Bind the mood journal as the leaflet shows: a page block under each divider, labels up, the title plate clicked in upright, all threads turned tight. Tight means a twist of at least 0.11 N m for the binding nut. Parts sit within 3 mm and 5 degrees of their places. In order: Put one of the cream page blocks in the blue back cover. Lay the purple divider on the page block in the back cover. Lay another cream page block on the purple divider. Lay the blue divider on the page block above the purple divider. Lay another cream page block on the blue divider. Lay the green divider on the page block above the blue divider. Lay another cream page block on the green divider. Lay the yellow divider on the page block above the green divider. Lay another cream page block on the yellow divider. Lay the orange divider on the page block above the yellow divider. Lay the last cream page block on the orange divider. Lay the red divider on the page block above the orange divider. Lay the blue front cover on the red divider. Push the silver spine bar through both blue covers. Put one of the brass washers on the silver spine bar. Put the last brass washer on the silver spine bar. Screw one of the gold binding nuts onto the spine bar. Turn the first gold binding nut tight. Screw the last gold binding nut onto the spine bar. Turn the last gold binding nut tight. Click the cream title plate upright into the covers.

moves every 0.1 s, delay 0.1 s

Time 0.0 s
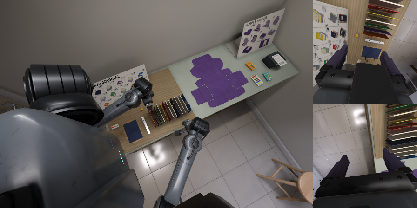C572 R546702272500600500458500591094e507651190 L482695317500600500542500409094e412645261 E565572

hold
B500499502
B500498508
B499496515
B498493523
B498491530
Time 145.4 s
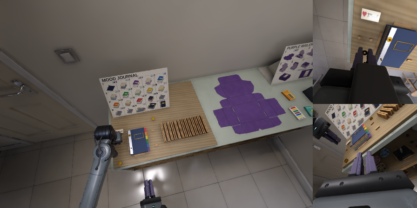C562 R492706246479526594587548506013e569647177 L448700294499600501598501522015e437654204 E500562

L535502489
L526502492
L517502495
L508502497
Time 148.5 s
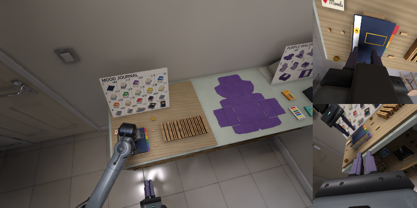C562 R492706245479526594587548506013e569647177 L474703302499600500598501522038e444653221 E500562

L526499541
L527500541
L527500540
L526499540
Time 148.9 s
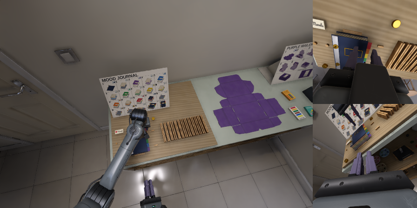C562 R492706246479526594587548506013e569647177 L484703318499600500598501522038e452650235 E500562

L525501540
L525503540
L520510531
L510520516
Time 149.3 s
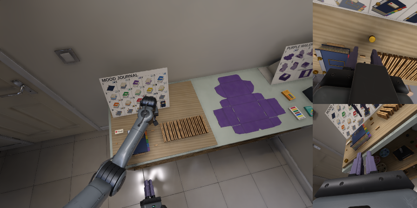C562 R492706245479526594587548506013e569647177 L495703336499600500598501522038e463639253 E500562

L503525504
R499500498 L500523500
L500514500
L499506500
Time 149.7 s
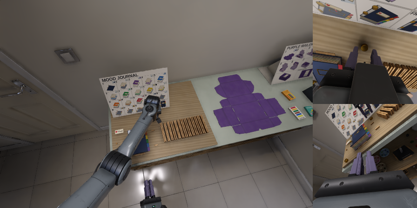C562 R492706245479526594587548506013e569647177 L498712341499600500598501522038e467633260 E500562

hold
hold
hold
L500505500
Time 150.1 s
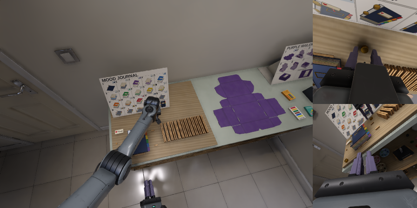C562 R492706245479526594587548506013e569647177 L498714341499600500598500522038e467633260 E500562

L500509500
L500511500
L500510500
L500506500
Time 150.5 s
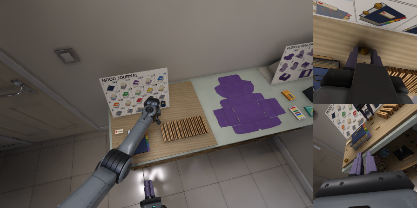C562 R492706245479526594587548506013e569647177 L498718341499600500598501522038e468631262 E500562

hold
L500500500
hold
L500500500500500500495
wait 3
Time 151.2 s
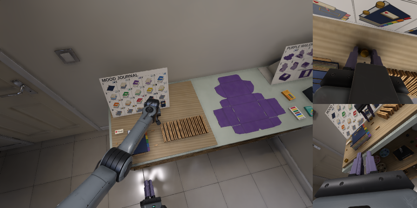C562 R492706245479526594587548506013e569647177 L498719341500600500598500522034e468631262 E500562

L500500500500500500495
hold
L500500500500500500495
hold
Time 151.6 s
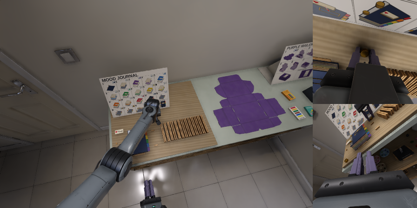C562 R492706245479526594587548506013e569647177 L498719341500600500598500522028e468631262 E500562

L500500500500500500495
hold
L500499500500500500495
L500492500
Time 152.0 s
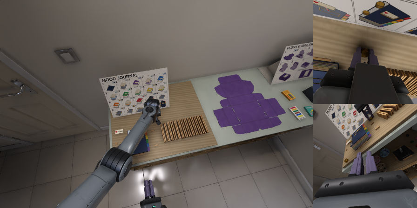C562 R492706245479526594587548506013e569647177 L498719341500600500598500522022e468631262 E500562

L499482500
L499469499500499500504
L498460498500495500500
L491467492500480500500
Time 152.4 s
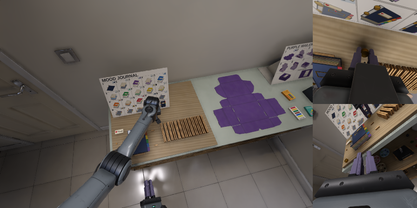C562 R492706245479526594587548506013e569647177 L498711340500600501597500522022e467634258 E500562

L484481486499464500500
L479493482499456500500
L479499482499454500500
L479501481499453501500
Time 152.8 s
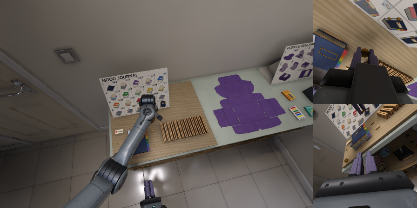C562 R492706245479526594587548506013e569647177 L492701335500600501577500564022e462640251 E500562

L479501482500453501500
L478501482500453501500
L479501482499453500500
L479501482499453500500
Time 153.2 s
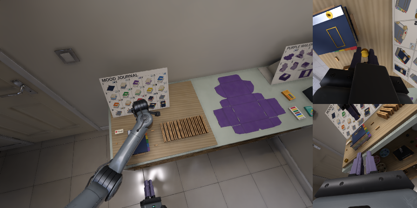C562 R492706245479526594587548506013e569647177 L483701327500600500515500599022e456644246 E500562

L479501482500454500500
L479501482500454500500e477506490
L479501481499453500500e475507485
L479501482499453500500e476507483
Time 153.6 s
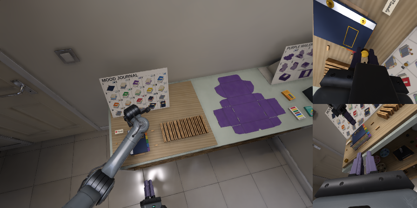C562 R492706245479526594587548506013e569647177 L473701319500600500446500584022e448647242 E500562

L479501482500454500500e478507482
L480501483500455500500e479505483
L482502484499459500500e484504484
L488506490499472500500e494503488
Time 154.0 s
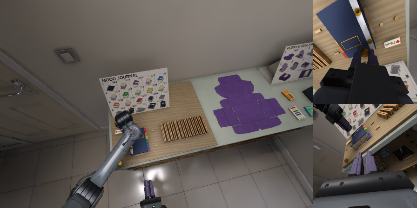C562 R492706245479526594587548506013e569647177 L463702310501600500402501521022e436650233 E500562

L494510495500486501500e504502492
L499507498500494501500e505501496
Le501500499
L499500500
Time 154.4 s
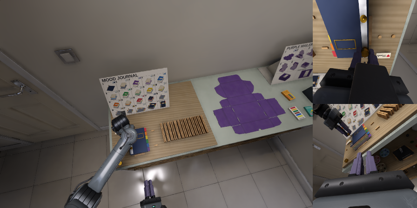C562 R492706245479526594587548506013e568647177 L461705307500600499400500500022e438651231 E500562

hold
hold
L500502500
L499505500
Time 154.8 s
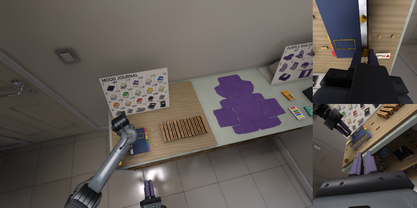C562 R492706245479526594587548506013e568647177 L461705307500600500400500500022e438651231 E500562

L499506499
L500506499
hold
hold
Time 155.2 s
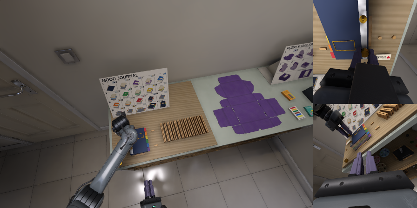C562 R492706245479526594587548506013e568647177 L461707307500600500400500500022e440652230 E500562

L500501500500516500500
L500501500500533500500
L500501500500543500500
L500501500500549500500
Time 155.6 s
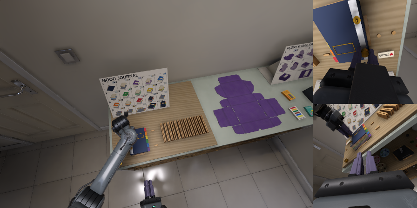C562 R492707245479526594587548506013e568647177 L461707307500600499405500532022e441652227 E500562

L500501500500552500500
L500501500500553500500
L500501500500553500500
L500501500500553500500
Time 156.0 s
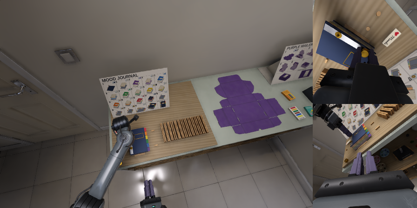C562 R492706245479526594587548506013e568647177 L460707307500600500447500585022e441653223 E500562

L500501500500553500500
L500501500500553500500
L500501499500553500500
L500501499500554500500
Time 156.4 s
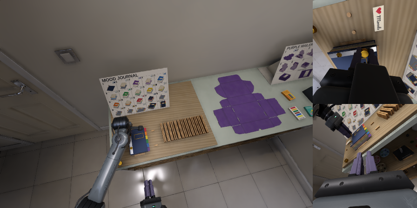C562 R492706245479526594587548506013e568647177 L460707308499600500525500597022e442653220 E500562

L500501499499553500500
L500501499500552500500
L500501499500552500500
L500501499500552501500
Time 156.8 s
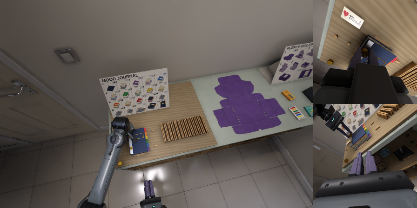C562 R492706245479526594587548506013e568647177 L461707308500600501588500548022e444654218 E500562

L500501499499552500500
L500501499499552500500
L500501499500552501500
L499501499500552500500
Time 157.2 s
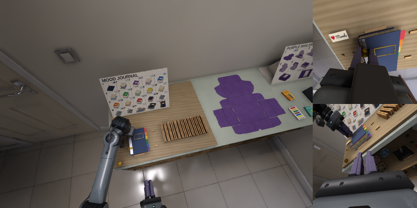C562 R492706245479526594587548506013e568647177 L461707308500600500595500470022e446654218 E500562

L499501499500552500500
L499501499500552501500
L499501499500552501500
L499501500500552500500
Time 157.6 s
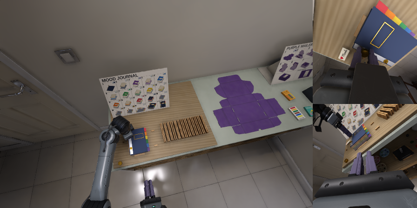C562 R492706245479526594587548506013e568647177 L461707308500600501545501411022e449653220 E500562

L499501500500552500500
L499501500500552501500
L499501500500552501500
L499501500500552500500
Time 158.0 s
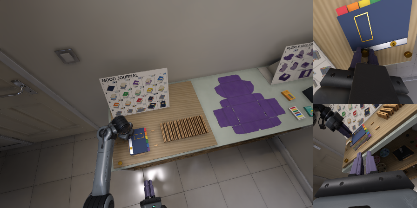C562 R492706245479526594587548506013e568647177 L461707307501600500466500406022e451652225 E500562

L499501500500552500500e503499506
L499501500500552500500e499501500
L499501500500552500500e498500499
L500501500500551500500e498500501
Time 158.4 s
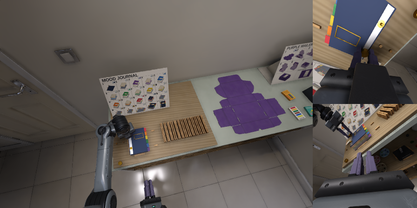C562 R492706245479526594587548506013e568647177 L461707307501600500405501469022e453651227 E500562

L500501500500545500500e498500500
L500501500500536500500
L500501500500521500500
hold
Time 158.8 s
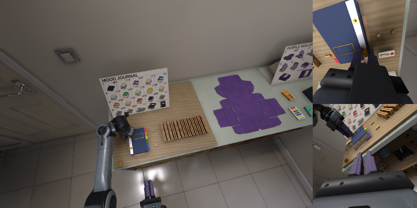C562 R492707245479526594587548506013e568647177 L461707307500600500404501527022e453651228 E500562

hold
L500501500500499500511
hold
hold
hold
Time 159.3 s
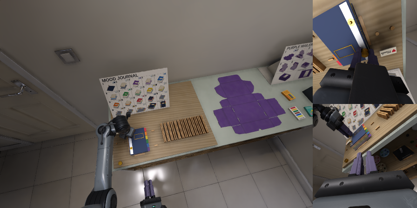C562 R492706245479526594587548506013e568647177 L461707307500600500406500533022e453651228 E500562

hold
hold
L500500501500497500500
L500500501500484500500
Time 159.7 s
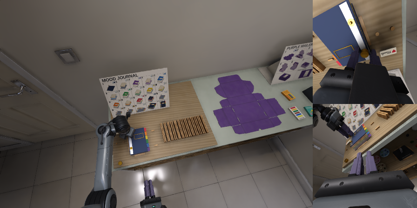C562 R492706245479526594587548506013e568647177 L461708307500600499405501532033e453651228 E500562

L500499500500470500500
L500500499500458500500
L500500500500450500500
L500500500500448500500
